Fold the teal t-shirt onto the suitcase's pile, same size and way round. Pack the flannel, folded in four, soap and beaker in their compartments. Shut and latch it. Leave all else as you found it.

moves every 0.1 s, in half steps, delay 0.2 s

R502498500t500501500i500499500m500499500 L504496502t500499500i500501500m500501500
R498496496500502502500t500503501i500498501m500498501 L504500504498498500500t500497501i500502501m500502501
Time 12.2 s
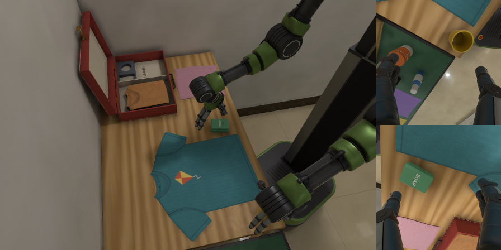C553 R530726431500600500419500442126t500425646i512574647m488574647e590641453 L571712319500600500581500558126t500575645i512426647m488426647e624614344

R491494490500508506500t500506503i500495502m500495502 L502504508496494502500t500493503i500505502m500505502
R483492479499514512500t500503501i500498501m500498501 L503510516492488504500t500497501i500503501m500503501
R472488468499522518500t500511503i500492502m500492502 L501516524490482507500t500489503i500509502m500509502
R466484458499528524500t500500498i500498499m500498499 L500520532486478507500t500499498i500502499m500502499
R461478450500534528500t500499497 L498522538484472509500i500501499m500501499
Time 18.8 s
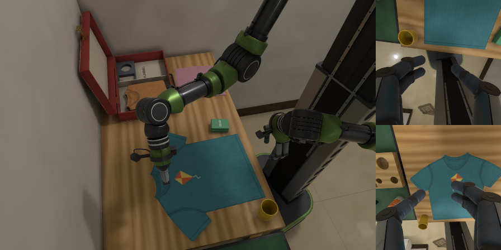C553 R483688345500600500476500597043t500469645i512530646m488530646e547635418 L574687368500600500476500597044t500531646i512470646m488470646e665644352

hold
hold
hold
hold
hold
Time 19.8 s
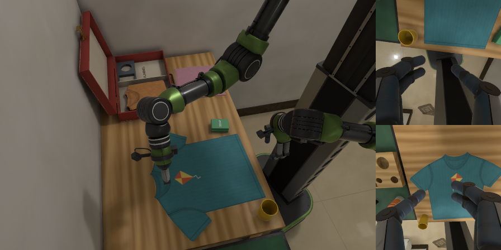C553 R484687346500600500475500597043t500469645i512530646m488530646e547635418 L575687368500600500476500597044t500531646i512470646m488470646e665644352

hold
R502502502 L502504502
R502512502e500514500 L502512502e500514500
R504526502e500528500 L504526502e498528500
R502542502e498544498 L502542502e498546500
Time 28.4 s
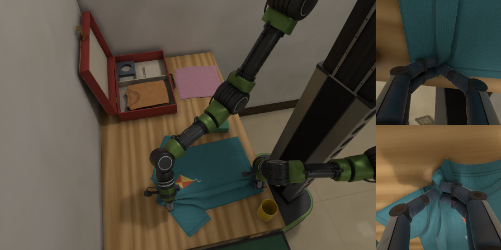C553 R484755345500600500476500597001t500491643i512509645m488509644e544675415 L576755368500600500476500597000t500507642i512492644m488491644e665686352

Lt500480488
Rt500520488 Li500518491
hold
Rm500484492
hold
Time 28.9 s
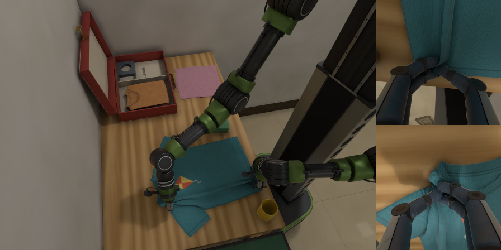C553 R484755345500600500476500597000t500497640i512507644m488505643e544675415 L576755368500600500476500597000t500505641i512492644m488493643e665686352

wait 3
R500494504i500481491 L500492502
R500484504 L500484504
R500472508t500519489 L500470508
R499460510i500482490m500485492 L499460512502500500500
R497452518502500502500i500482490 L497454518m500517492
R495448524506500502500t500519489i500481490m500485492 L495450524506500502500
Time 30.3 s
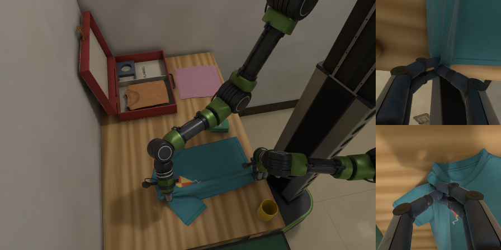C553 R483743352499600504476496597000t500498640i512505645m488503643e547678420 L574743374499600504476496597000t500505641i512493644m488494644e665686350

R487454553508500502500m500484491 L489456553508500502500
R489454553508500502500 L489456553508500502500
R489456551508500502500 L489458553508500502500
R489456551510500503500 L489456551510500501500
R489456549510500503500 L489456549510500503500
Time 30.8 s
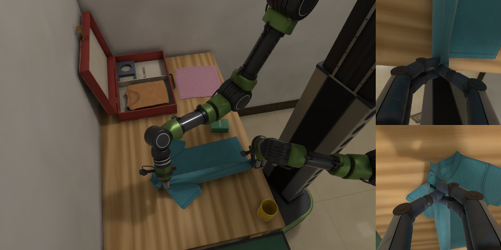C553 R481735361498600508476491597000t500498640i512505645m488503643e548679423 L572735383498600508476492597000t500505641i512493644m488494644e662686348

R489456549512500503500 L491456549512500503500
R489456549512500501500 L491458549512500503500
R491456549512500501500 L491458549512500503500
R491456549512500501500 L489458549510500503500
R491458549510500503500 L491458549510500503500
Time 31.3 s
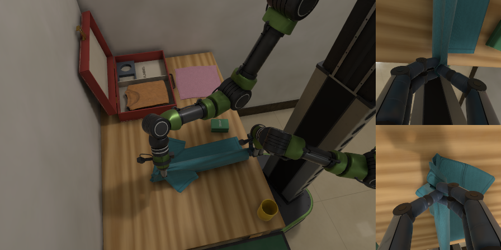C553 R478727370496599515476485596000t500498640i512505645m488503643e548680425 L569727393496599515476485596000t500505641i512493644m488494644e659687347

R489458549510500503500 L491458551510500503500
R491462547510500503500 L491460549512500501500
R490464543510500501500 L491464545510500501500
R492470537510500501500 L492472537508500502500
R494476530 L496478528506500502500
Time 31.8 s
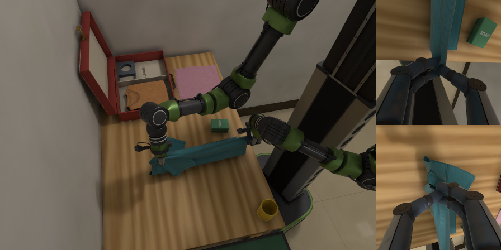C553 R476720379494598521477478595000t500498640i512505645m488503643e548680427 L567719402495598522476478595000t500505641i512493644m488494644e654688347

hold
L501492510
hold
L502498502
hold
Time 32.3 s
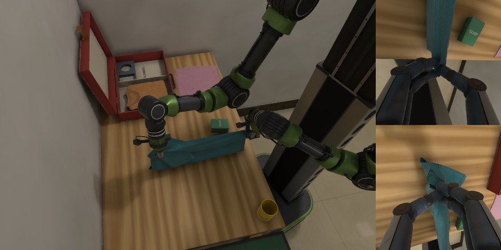C553 R475716384494597525477474594000t500499640i512505645m488503643e547680427 L566716406494597525476475594000t500505641i512493644m488494644e651689347

hold
hold
hold
R502498500
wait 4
R504500494 L504502496
R505504488 L505504490
R507508480502500502500 L507510480502500500500
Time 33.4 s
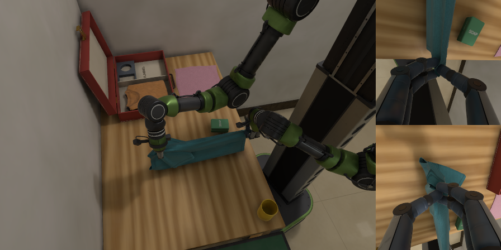C553 R475716384494597525477474594000t500499640i512505645m488503643e547680427 L566716406494597525476474594000t500505641i512493644m488494644e652689347

R509514473 L509514473
R510518465 L510518465502500502500
R510520461 L512522463502500502500
R512524459502500502500 L514524461
R512526461504500502500 L512526461502500500500
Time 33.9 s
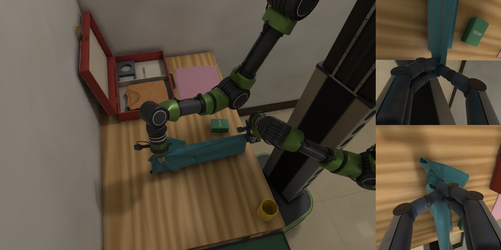C553 R476718379494596526477473594000t500499640i512505645m488503643e547680426 L567718402494596526477473594000t500505641i512493644m488494644e654688347

R512528461506500502500 L512528461504500500500
R512528461508500502500 L512530461
R512530463510500503500 L512532463504500502500
R512532463510500503500 L512534463504500502500
R510534465510500503500 L512536465
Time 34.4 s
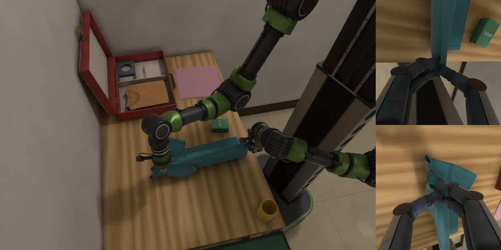C553 R478724371493595530477469592000t500499640i512505645m488503643e547678421 L569724394493596528477471593000t500505641i512493644m488494644e661687348

R510534465510500503500 L510536465504500502500
R510534465510500503500m500484491 L510536465
R510534465510500503500 L510536467504500502500
R510534465508500504500 L510534467
R510534465 L510534467
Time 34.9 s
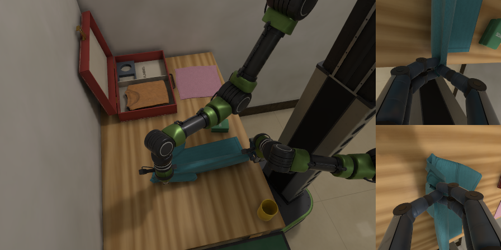C553 R479730365491593537478462590000t500499640i512505645m488502643e546677417 L570730388493595531477469592000t500505641i512493644m488494644e665686350

R510534465m500484491 L510534467
R510534465 L510536469
R510536467t500519488 L510536469
R510534467 L510536469
R510534467 L510534469
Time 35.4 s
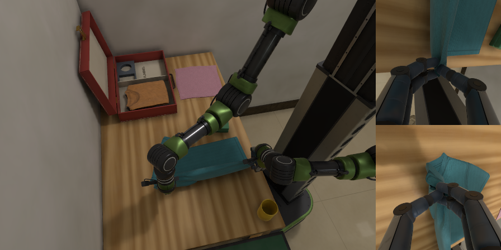C553 R481738358490591540479459589000t500499640i512505644m488501643e545674411 L572738381492594532477467592000t500505641i512493644m488494644e667685354

R510534467 L510534469
R510534467 L508534469i500518491
R510534467 L508534469
R510534467 L508536471
R508534465 L508536471
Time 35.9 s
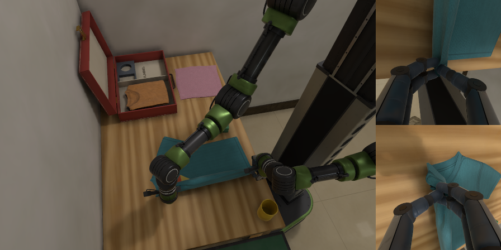C553 R483744352490591540479459589000t500500640i512505644m488501643e544671407 L574744375492594532477467592000t500505641i512493644m488494644e666685357

R510534465 L510534471
R510532465 L510532469
R510528465 L510528469
R508524467 L510526471
R509516473 L509520473
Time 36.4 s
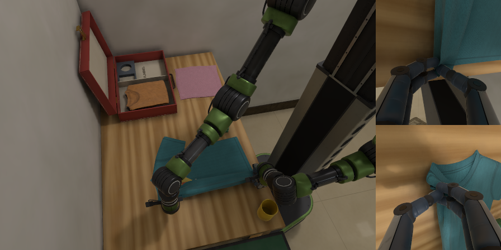C553 R485752345490591540479459589000t500500640i512505644m488501643e540664399 L575751369492594532477467592000t500505641i512493644m488494644e664686360

R507512480 L507514478
R505506488
R504502494
hold
hold
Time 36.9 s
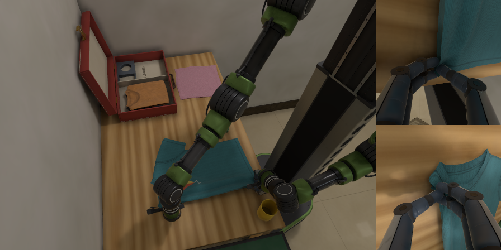C553 R485754340490591540479459589000t500500640i512505644m488501643e537657393 L576754365492595532477467592000t500505641i512493644m488494644e663686362

hold
hold
hold
hold
R502498504
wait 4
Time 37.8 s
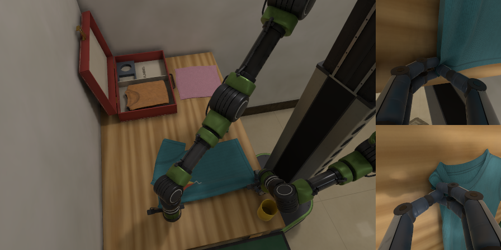C553 R485754340490591539479459589000t500500640i512505644m488501643e537657393 L576754365492595532477467592000t500505641i512493644m488494644e663686362

Rt500516490i500483491m500487493 Lt500482490i500516493m500514493
R502496504t500504498i500493497m500497498 Lt500493497i500507498m500505498
Rt500490504i500505501m500509502 Lt500506503i500496502m500495502
Rt500485505i500510502m500513503 Lt500511504i500493502m500491502
Rt500483505i500511502m500514503 Lt500512504i500492502m500490502
R500498502m500512503 Lt500508503m500493502
Rt500496501i500503500m500505501 L500498500t500502501i500497501m500498501
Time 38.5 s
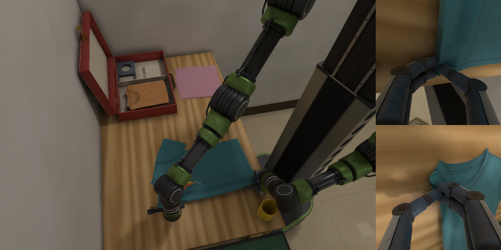C553 R486754340490591539478459589000t500493643i512508645m488507645e538658394 L576754365492595532477467592002t500510643i512490645m488490645e663686362

Rm500501500
Rt500494501i500503500m500502500 Lt500503500i500496500m500497500
R502496502498500498500t500493501 L500496502498500498500
R502494502496500498500t500488501i500506500m500505500 L500494502496500498500t500506500i500494500m500494500
R502492504494500498500t500488501 L500492502494500498500
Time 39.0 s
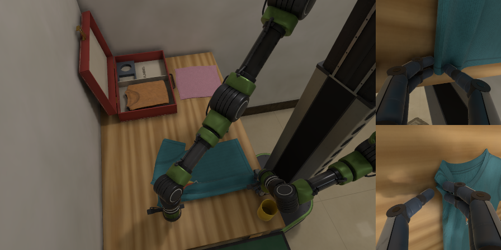C553 R485754340490591539478459589016t500484645i512517647m488517647e537658394 L576754365492595532477467592018t500518646i512483647m488483647e663686362

R502492504494500498500t500488501i500505500m500505500 L500492502494500498500t500505500i500495500m500495500
R502492504494500498500t500490501 L502490502492500498500t500503500i500497500
R502490502494500498500t500491500i500503500m500504500 L502488502t500503500i500497500m500496500
R502484502494500498500t500494500 L502484502494500498500
R502476504492500498500t500496500i500503500m500503500 L500476504492500498500t500503500i500497500m500497500
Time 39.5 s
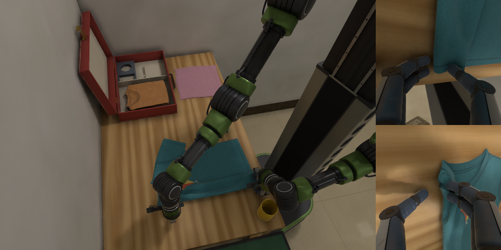C553 R485753340491593536478463590033t500473645i512523647m488523647e539661397 L576753365493596528477471593030t500524646i512477647m488477647e663686361

R500466506490500499500t500503500 L500468504490500499500
R499460512488500497500t500504500i500503500m500503500 L498460508490500499500t500503500i500497500m500498500
R497458518486500497500t500504500m500502500 L499458516490500499500
R494454532484500495500t500501500i500503500m500503500 L495454526490500497500t500503500i500497500m500497500
R491446547478500495500 L492448539488500497500
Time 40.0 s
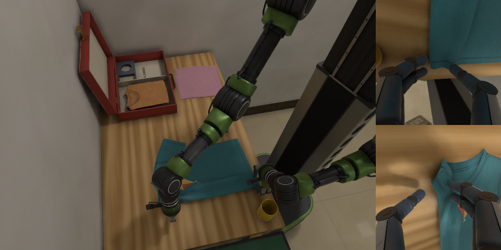C553 R485748341493595530478469592040t500470646i512527647m488527647e542668403 L576747365494597523476477594038t500528646i512473647m488473647e666685360

R486444563474500493500t500498500i500502500m500502500 L487446553486500497500i500498500m500497500
R482448577474500493500 L486450567486500497500
R481456589476500493500t500499500i500501500m500501500 L482458579486500497500
R477466597482500495500 L481466589486500497500
R478472603484500495500 L477472597486500497500
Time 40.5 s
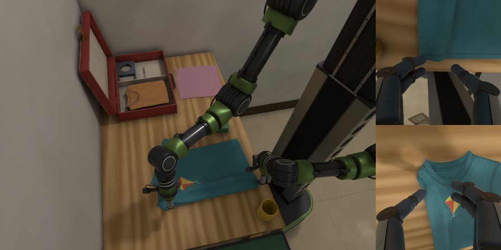C553 R483739349496598517477482596043t500469646i512529647m488529647e546675414 L574739372496599515476485596043t500530646i512471647m488470647e667685355

R476478608486500497500 L474476606488500497500
R476482610488500497500 L474480610488500497500
R476486608490500497500 L474484610490500499500
R477490597492500496500 L478490601492500498500
R482494579492500498500 L483494585494500498500
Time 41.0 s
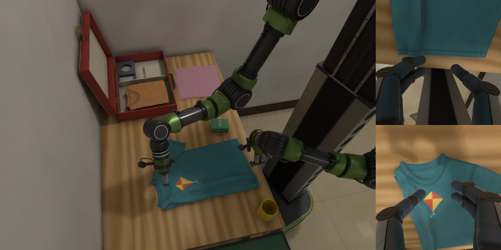C553 R478734370499600504476495597044t500469646i512530647m488530647e550682429 L569734391499600504476496597043t500531646i512471647m488470647e654688346

R489496557 L488496563
R494498532 L494498536498500500500
L499498516
hold
R502498502
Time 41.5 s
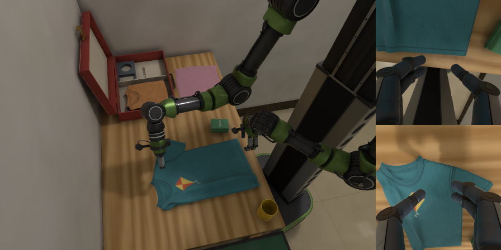C553 R475733382500600500476500597044t500469646i512530647m488530647e550683434 L566733405500600500476500597043t500531646i512471647m488470647e646689348

hold
hold
R502506500 L500508500
R500516498500498500500 L498518500
R500532496 L496532498500498500500
R498544492 L494544498
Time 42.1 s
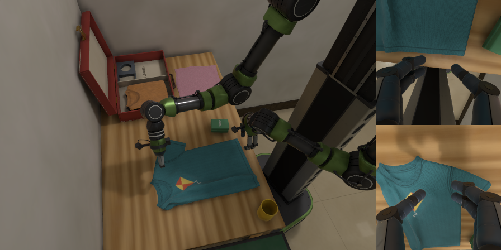C553 R475733383500600500476500597044t500469646i512530647m488530647e550683434 L566733405500600500476500597043t500531646i512471647m488470647e646689348

R498556492500498500500 L492556498
R495562490500498500500 L492564498500498500500
R496562492 L492564498
R496558492500496500500 L492562498500496500500
R498552494 L494552498
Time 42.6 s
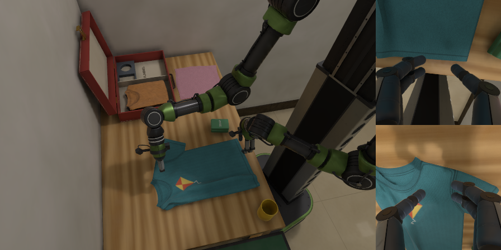C553 R474743381500600500475500597044t500469646i512530647m488530647e548682433 L564742405501600500475500597043t500531646i512471647m488470647e645689348

R500544494 L496544498
R502534496 L498536498
R502528498 L500530500
R502522500 L500524500500500502500
R502518500 L502520500
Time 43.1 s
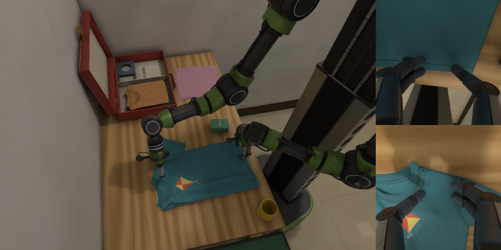C553 R473752380500600501473500596044t500469646i512530647m488530647e546681432 L563752405501600500473500596043t500531646i512471647m488470647e644689349

R502514500 L502514500
R502510500
L502506500t500501500
hold
Lm500501500
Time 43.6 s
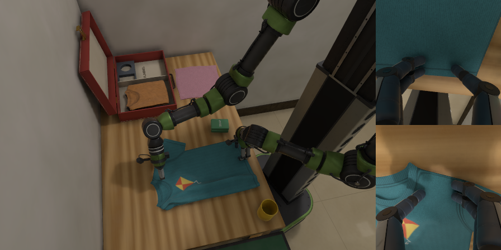C553 R473755380500600500473500596044t500469645i512530647m488530647e546680431 L563755405500600500473500596043t500530646i512470647m488470647e644689349

hold
Lt500501500i500499500
hold
Lt500500499i500501500
R502504500t500505499i500496499m500496499 Lt500495499i500504499m500504499
R502504498t500512497i500491498m500491498 L504504498t500489497i500509498m500509498
R504504496t500521493i500484496m500484496 L504504496t500480494i500516496m500515496
Rt500528488i500478493m500478493 L504504494t500473489i500522493m500522493
R504500496t500521492i500481495m500481495 L504502494t500478491i500519494m500519494
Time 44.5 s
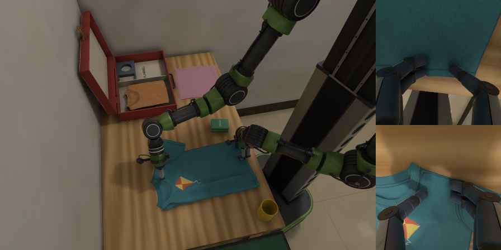C553 R473755380500600500473500596026t500480643i512522645m488523645e545680431 L563755405500600500473500596026t500521643i512478645m488477645e644690349

R504498496t500509498i500490498m500490498 Lt500489497i500511498m500511498
R504498496t500500503i500497501m500497501 L504498496t500501504i500502502m500502502
R504498494t500498503i500499501m500499501 L504498496t500503504i500500502m500500502
Rt500495503i500501501m500501501 L504500494t500506504i500497502m500497502
R504500494t500492504i500504502m500504502 L504500494t500510505i500493503m500494503
